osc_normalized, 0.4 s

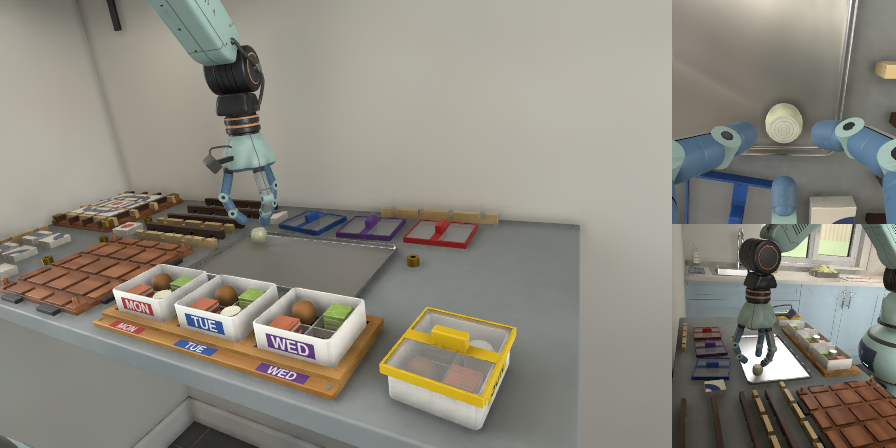R 485 259 914, -1 -1 -100, 25 97 -1, 41, tips 0 -28 146, 25 14 147, -24 14 146. Base. Camera 63 -368 1146, 66 67 -34, 68 -73 -11

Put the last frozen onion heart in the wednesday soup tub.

[0.013, 0.002, -0.039, 0.000, 0.000, 0.000, 0.43, 0.000, 0.000, 0.000, 0.000, 0.000, 0.000, 0.000, 0.000, 0.000, 0.000, 0.000, 0.000]
